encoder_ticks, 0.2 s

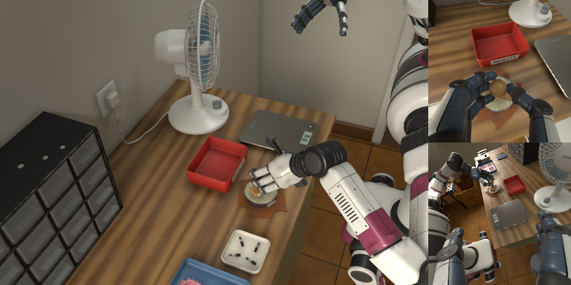R joints 153 54 79 113 -34 -56 74, 483 -65 294, 8 78 -62, 96 -23 -16, 126, tips 0 -75 145, 23 74 147, 0 74 147, -23 74 147. L joints -33 74 -109 139 85 68 -74, 494 377 90, 66 -22 -72, -34 -94 -2, 26, tips 0 20 144, 23 -14 144, 0 -24 147, -23 -14 144. Torso joints 118. Camera 264 1080 904, 34 -65 -68, -91 -42 -5
3790,2660,2945,3338,1665,1412,2892,126,0,-75,145,23,74,147,0,74,147,-23,74,147,1675,2890,807,3631,3011,2821,1207,26,0,20,144,23,-14,144,0,-24,147,-23,-14,144,118

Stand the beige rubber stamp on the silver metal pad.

3789,2660,2945,3338,1665,1413,2891,126,0,-75,145,23,74,147,0,74,147,-23,74,147,1673,2888,804,3630,3010,2818,1205,5,0,12,142,23,-14,144,0,-11,143,-23,-14,145,118
